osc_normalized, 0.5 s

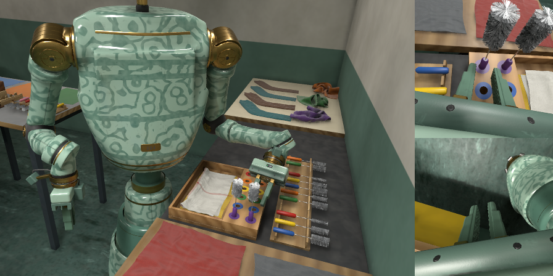R 247 -237 46, 13 -1 -99, -99 9 -13, 15. L 311 293 90, 57 -58 -59, -71 -70 0, 26. Base. Camera 987 -77 646, -86 26 -43, 27 96 5

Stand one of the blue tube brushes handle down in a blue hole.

[0.000, 0.000, 0.000, 0.000, 0.000, 0.000, 0.73, -0.001, 0.165, 0.080, -0.008, 0.171, 0.129, 0.53, 0.000, 0.000, 0.000]
